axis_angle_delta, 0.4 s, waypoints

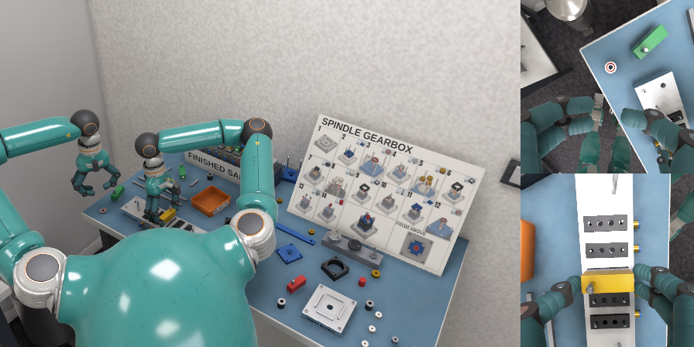R 386 -70 60, -15 -13 -98, -65 76 0, 56, tips 0 -37 145, 12 37 147, -12 37 147. L 478 110 114, 0 0 -100, 18 -98 0, 26, tips 0 22 129, 12 -21 131, -12 -21 131. Base. Camera -625 52 1014, 73 -30 -62, -33 -94 7

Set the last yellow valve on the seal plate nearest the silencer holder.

right position: 0.0 0.0 0.5; rotation: 0.06 0.06 -1.00 0.8; gripper: 6.4; thumb: 0.0 -0.5 0.0; index: 0.0 0.3 0.0; middle: 0.0 0.3 0.0
left position: 0.0 0.0 0.0; rotation: -0.05 0.03 1.00 0.5; gripper: 2.7; thumb: 0.0 0.0 0.0; index: 0.0 -0.1 0.0; middle: 0.0 0.0 0.0
base: 0.0 0.0 0.0
